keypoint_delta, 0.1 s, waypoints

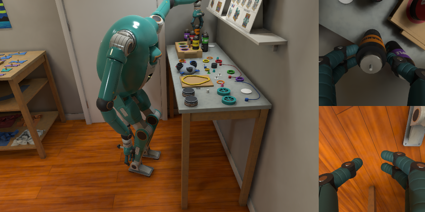R -250 1121 1152, -1 100 -1, 31 1 95, 30, tips 0 -24 145, 12 23 147, -12 23 147. L 316 450 2112, 1 100 1, -86 2 -51, 43, tips 0 31 145, 12 -29 147, -12 -30 146. Base. Camera 1435, -2 51 86, 100 4 0

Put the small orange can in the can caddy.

R501501499499499505497499496t500500500i500500500m500500500 L500445473513499506487499494t500469488i500525492m500525492 B500500500
